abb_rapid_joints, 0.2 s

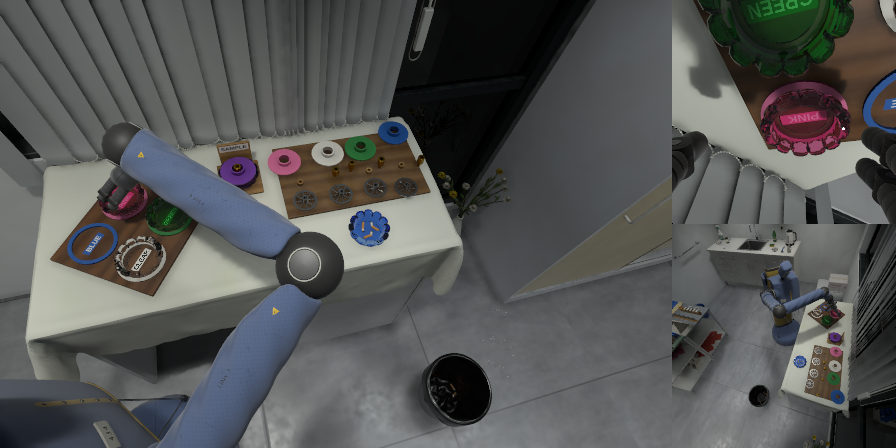R joints 114 4 -85 100 -60 18 17, 594 378 1017, -1 50 -86, -100 -2 0, 134, tips 0 -79 176, 15 78 178, -15 78 178. Torso joints 459. Base. Camera 361 -396 1908, 45 25 -86, 58 -81 7
MoveAbsJ [113.7,3.7,-85.4,99.8,-60.2,17.9,17.1], vmax, fine, tool0;
g_MoveTo 134.4;
Set_thumb [0.0,-79.2,176.4];
Set_index [15.2,77.9,177.8];
Set_middle [-15.2,77.6,177.8];
Set_torso [458.9];
Set_base [0.0,0.0,0.0];

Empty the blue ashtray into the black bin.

MoveAbsJ [113.2,9.7,-85.3,103.3,-61.9,16.5,19.3], vmax, fine, tool0;
g_MoveTo 135.3;
Set_thumb [0.0,-79.5,176.3];
Set_index [15.2,78.0,177.7];
Set_middle [-15.2,77.7,177.7];
Set_base [0.0,0.1,0.0];
